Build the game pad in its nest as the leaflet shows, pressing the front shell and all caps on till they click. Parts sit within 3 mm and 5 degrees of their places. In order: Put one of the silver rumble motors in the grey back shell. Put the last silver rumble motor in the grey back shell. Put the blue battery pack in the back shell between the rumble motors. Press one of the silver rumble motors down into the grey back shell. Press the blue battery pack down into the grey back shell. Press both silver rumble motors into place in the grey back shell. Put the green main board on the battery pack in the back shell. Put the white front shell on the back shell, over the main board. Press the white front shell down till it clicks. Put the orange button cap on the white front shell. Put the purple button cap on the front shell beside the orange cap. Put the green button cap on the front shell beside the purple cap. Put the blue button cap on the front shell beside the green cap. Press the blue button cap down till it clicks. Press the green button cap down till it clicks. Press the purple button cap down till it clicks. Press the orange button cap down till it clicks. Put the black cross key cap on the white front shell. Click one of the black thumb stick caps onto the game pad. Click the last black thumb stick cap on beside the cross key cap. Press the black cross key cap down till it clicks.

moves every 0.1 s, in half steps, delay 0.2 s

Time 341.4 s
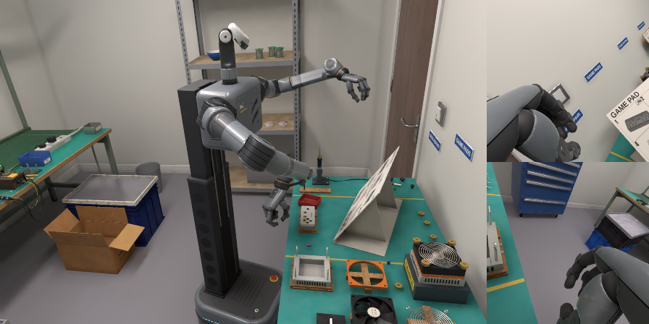C526 R519708531519597487417509445010t517528608i526565609m506544575r487540567e502612490 L627623648523590463435542563013t517468623i525439625m506439624r487460567e530622719

R549504485496464493500
R556506481495464491500
R556512478495462491500
R556522478497462490500
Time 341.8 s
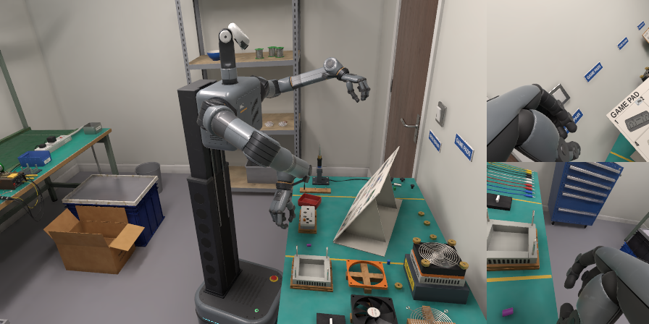C526 R529709528528596490435511425010t517528608i526565609m506544575r487540567e505609492 L628623648523590463435542563013t517468623i525439625m506439624r487460567e530622719

R551534481498464492500
R544548485498468492500
R533558489499474494500
R517552493500482496500
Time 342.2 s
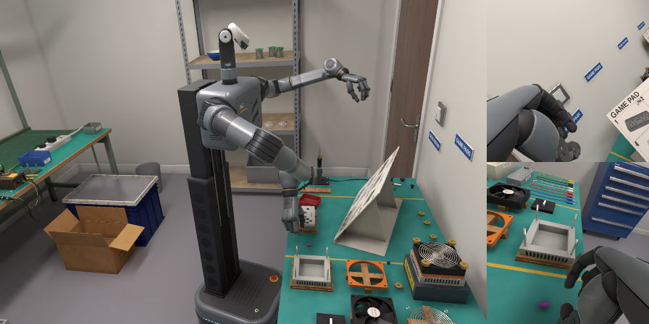C526 R540717524535594496458512410010t517528608i526565609m506544575r487540567e508610494 L627623648523590463435542563013t517468623i525439625m506439624r487460567e530622719

R505538497501490497500
R500520500
hold
R500500500
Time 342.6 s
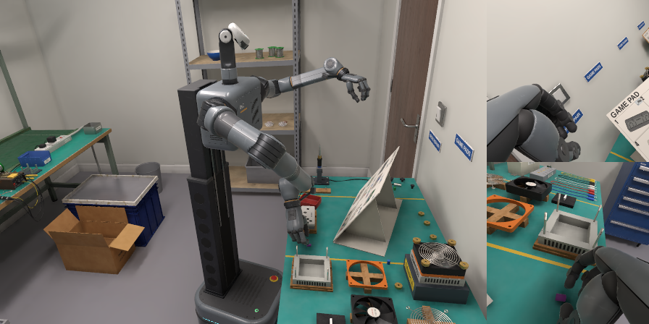C526 R543725524537593500467513407010t517528608i526565609m506544575r487540567e509614495 L628623648523590463435542564013t517468623i525439625m506439624r487460567e530622719

hold
R501502497
R505510493500504500500
R508522489500508500500
R507526492500508500500
R503526494500506500500
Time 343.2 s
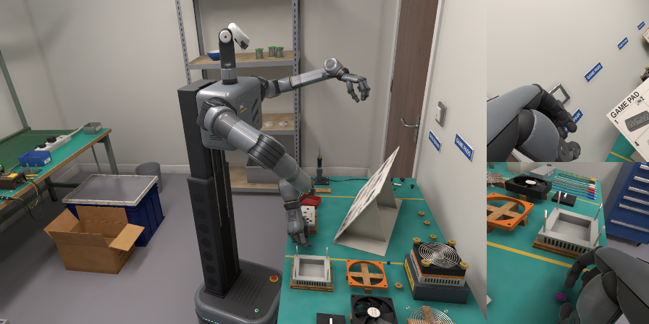C526 R544727523537593499465513407010t517528608i526565609m506544575r487540567e509616496 L627623648523590463435542563013t517468623i525439625m506439624r487460567e530622719

R503522496
R500516500
R499512503
hold
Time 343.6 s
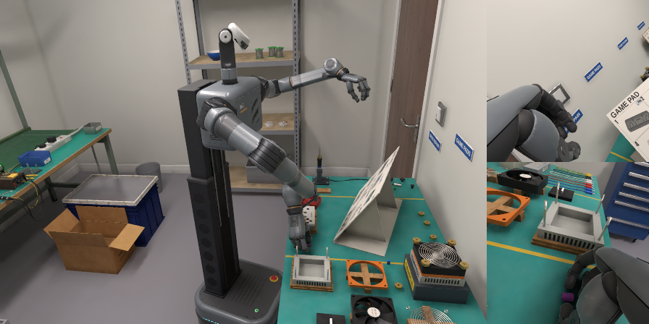C526 R544731521538593497461513409010t518528607i526564608m506544575r487540567e509619497 L627622648523590463435542563013t517468623i525439625m506439624r487460567e530622719

Ri500501502
hold
R499510503t500503500i500499502
R498506501503502501500t500505501i500497502
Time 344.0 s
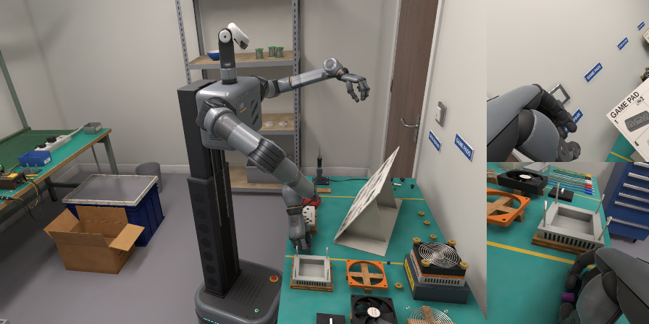C526 R544731521538593497461512409010t518528607i526564607m506544575r487540567e509619497 L627623648523590463435542563013t517468623i525439625m506439624r487460567e530622719

R496504502503504501500t500505500
R497504504502504499500i500496501
Ri500496500
Ri500495500
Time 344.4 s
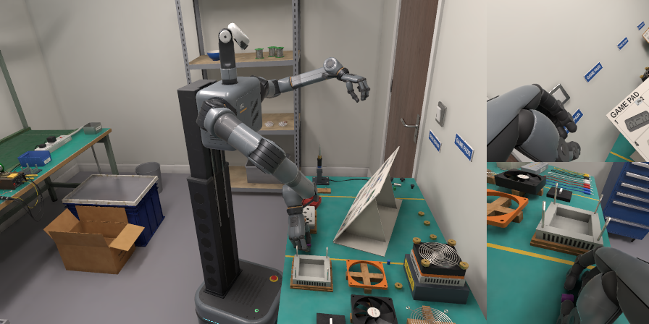C526 R544731521537593496459512410004t518532608i525562609m506544575r487540567e509619497 L627623647523590463435542564013t517468623i525439625m506439624r487460567e530622719

Rt500502500
Rt500503501i500496501
Ri499496501
Rt499500500i500500501
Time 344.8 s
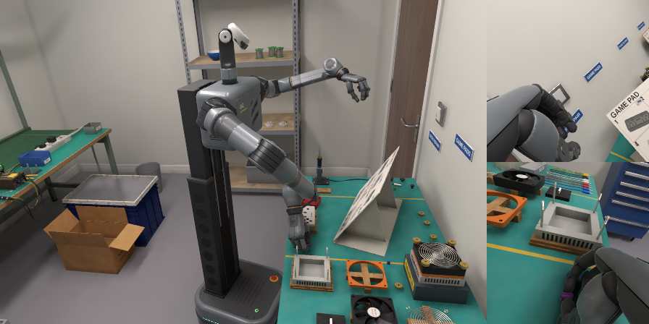C526 R544731521538593496459513410000t518535607i525557609m506544575r487540567e509619497 L627623648523590463435542563013t517468623i525439625m506439624r487460567e530622719

Rt500500499i500499499m500500499r500500499
Rt500502498i500498498m500500497r500500497
hold
Rt500503499i500497499m500500497r500500497
R498500501m500500497r500500497
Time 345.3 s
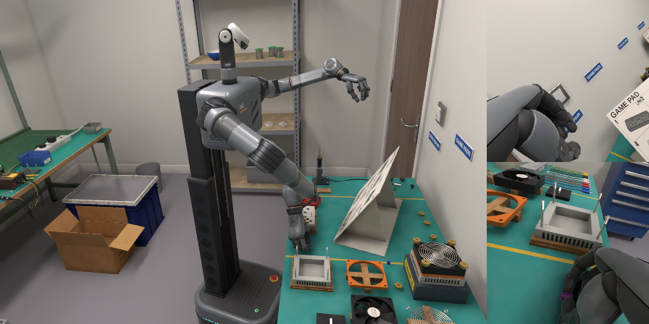C526 R544731521538593496459513410000t518535607i525556608m506544573r487540564e509619497 L627623648523590463435542563013t517468623i525439625m506439624r487460567e530622719

R498484501
R498464501m500500497r500500497
R500458500t500502500i500498500m500500497
R500464500i500499500r500501498
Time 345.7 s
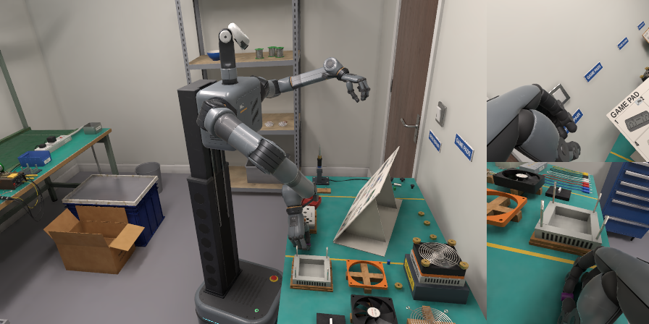C526 R544728521538593497459513410000t518535607i525556608m506544569r487540561e509617496 L628623648523590463435542563013t517468623i525439625m506439624r487460567e530622719

R499480503m500500499r500501500
R500492500i500498499m500500501
hold
hold
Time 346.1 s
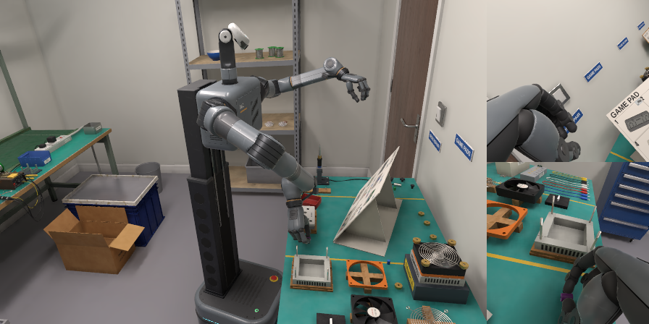C526 R544723521538593497459513410000t517535607i525556609m506544568r487541560e508613495 L627623648523590463435542563013t517468623i525439625m506439624r487460567e530622719

R504490507500506504500
R508478518501514506500
R510468526500522509500
R509464529502528512500
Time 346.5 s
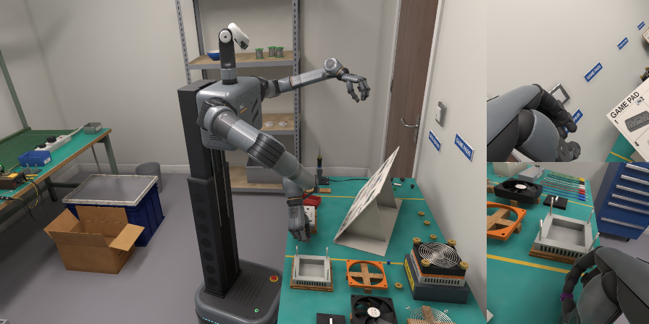C526 R545721523535593495455513412000t517535607i525556609m506544568r487541560e509613495 L627623647523590463435542564013t517468623i525439625m506439624r487460567e530622719

R507464533503532514500
R502468533504534516500
R499472530504534516500
R495476528506534515500
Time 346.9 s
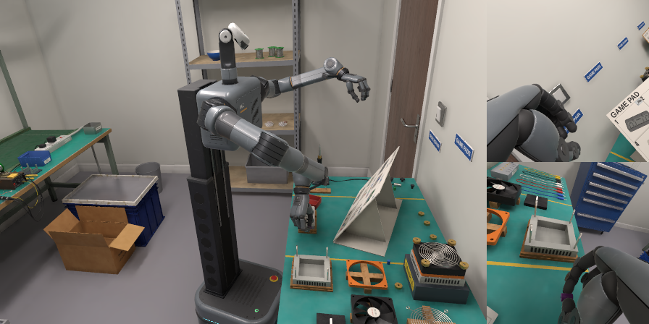C526 R546713530524597490435508425000t517535607i525556609m506544568r487541560e512613498 L628623648523590463435542563013t517468623i525439625m506439624r487460567e530622719

R490480528506534515500
R489482526508532514500
R488482525509532513500
R486484524509534513500
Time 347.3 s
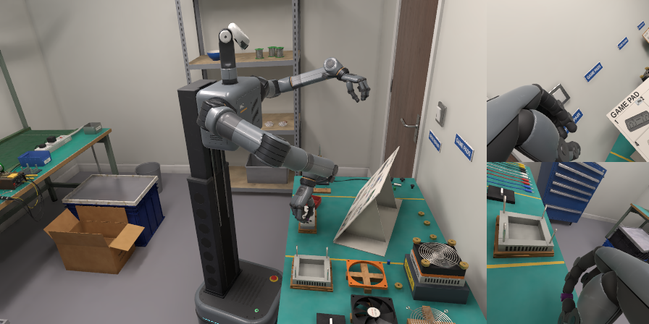C526 R544708536510599491418503443000t517535607i525556609m506544568r487541560e513616500 L628623648523590463435542563013t517468623i525439625m506439624r487460567e530622719

R483488523509534513500
R483490523511534512500
R483490523511534512500
R483492523513532511500
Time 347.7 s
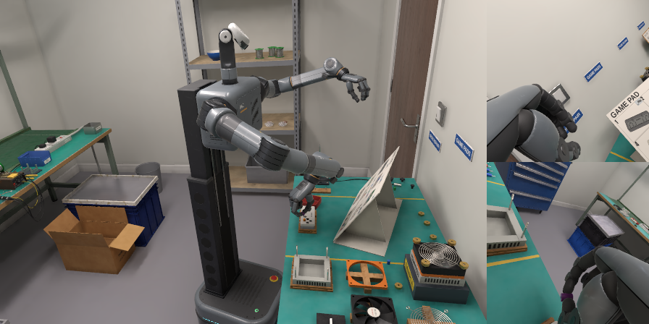C526 R540705542498600498405497469000t517535607i525556609m506544568r487541560e512619500 L628623648523590463435542563013t517468623i525439625m506439624r487460567e530622719

R485492522515532510500
R487492521514534508500
R491492521514534508500
R495494521516532507500
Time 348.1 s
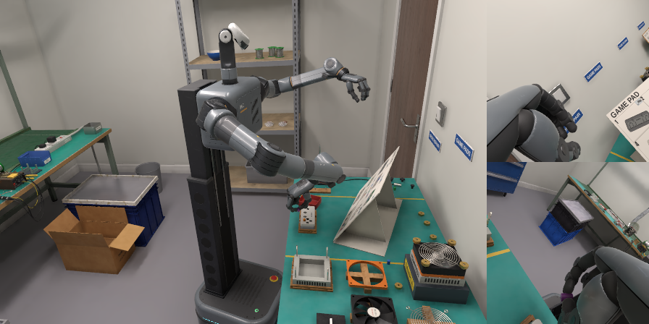C526 R536703547491599509401492493000t517535607i525556609m506544568r487541560e508622497 L627623648523590463435542563013t517468623i525439625m506439624r487460567e530622719

R499494523517532506500
R501494522517532506500
R504494520515530506500
R505496518513526502500
